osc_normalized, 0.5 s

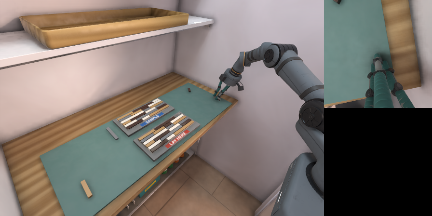R 612 -453 28, 31 1 -95, 48 -86 15, 18. Camera 256 472 612, 54 -58 -61, -71 -70 4

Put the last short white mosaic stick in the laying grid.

[-0.126, 0.132, 0.018, 0.000, 0.000, 0.000, 0.80]
